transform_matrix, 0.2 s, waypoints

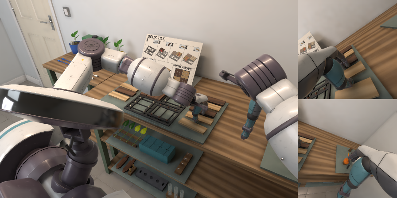R 644 -265 277, 0 0 -100, 97 -26 0, 119, tips 21 -14 152, 30 130 154, 6 130 155. L 808 51 44, 12 2 -99, -98 -16 -12, 49, tips 21 -24 153, 30 -93 155, 6 -94 154. Base. Camera 56 -382 753, 56 59 -57, 70 -72 -6
right matrix: 0.262 0.965 0.002 0.644 0.965 -0.262 0.000 -0.265 0.001 0.002 -1.000 0.277; gripper: 0.119; thumb: 0.021 -0.014 0.152; index: 0.030 0.130 0.154; middle: 0.006 0.130 0.155
left matrix: 0.164 -0.979 0.121 0.808 -0.986 -0.162 0.025 0.051 -0.004 -0.123 -0.992 0.044; gripper: 0.049; thumb: 0.021 -0.024 0.153; index: 0.030 -0.093 0.155; middle: 0.006 -0.094 0.154
base: 0.000 0.000 0.000

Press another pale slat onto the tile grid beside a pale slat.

right matrix: 0.262 0.965 0.002 0.644 0.965 -0.262 0.000 -0.265 0.000 0.002 -1.000 0.277
left matrix: 0.162 -0.979 0.123 0.807 -0.987 -0.160 0.027 0.051 -0.007 -0.125 -0.992 0.049; gripper: 0.053; thumb: 0.021 -0.019 0.153
